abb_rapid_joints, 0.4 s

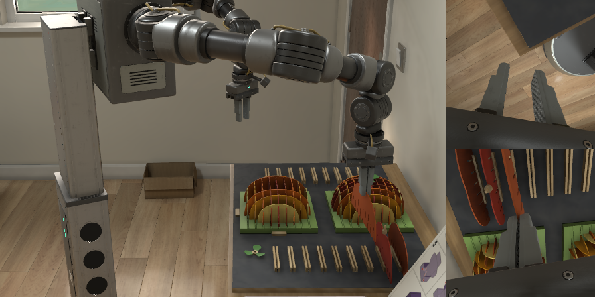R joints 95 64 -115 86 -69 3 40, 480 -545 207, 1 0 -100, -95 31 -1, 1. L joints 90 15 -111 107 -69 -7 114, 453 114 185, 0 0 -100, -92 -40 0, 26. Torso joints 884. Base. Camera -353 -1663 888, 35 85 -39, 92 -39 -2
T_ROB_R: MoveAbsJ [94.7,64.1,-114.9,85.8,-69.2,3.3,40.0], vmax, fine, tool0;
T_ROB_R: g_MoveTo 1.3;
T_ROB_L: MoveAbsJ [89.6,15.2,-111.4,106.9,-69.5,-6.5,114.0], vmax, fine, tool0;
T_ROB_L: g_MoveTo 26.1;
Set_torso [883.7];
Set_base [0.0,0.0,0.0];

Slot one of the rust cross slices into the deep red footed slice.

T_ROB_R: MoveAbsJ [97.4,63.1,-113.4,100.1,-73.1,0.5,36.6], vmax, fine, tool0;
T_ROB_R: g_MoveTo 0.3;
T_ROB_L: MoveAbsJ [89.6,15.3,-111.4,106.9,-69.5,-6.6,114.0], vmax, fine, tool0;
Set_base [-0.1,0.0,0.0];
